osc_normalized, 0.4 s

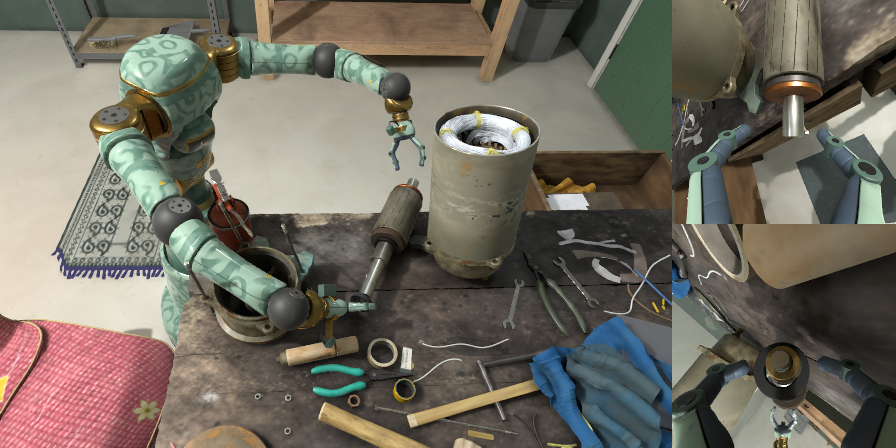R 624 -228 935, 49 64 -59, -74 -4 -67, 48, tips 0 -30 86, 0 29 86. L 581 129 989, 50 -50 -71, -82 0 -57, 52, tips 0 32 96, 0 -31 97. Camera 736 -623 1668, -25 59 -77, 90 44 4

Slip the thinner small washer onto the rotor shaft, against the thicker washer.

[-0.008, -0.011, 0.011, -0.013, 0.006, -0.027, -0.16, 0.000, 0.000, -0.006, 0.000, 0.000, 0.000, 0.000, 0.000, 0.000, 0.000, 0.000, 0.000, -0.27, 0.000, 0.000, 0.000, 0.000, 0.000, 0.000]
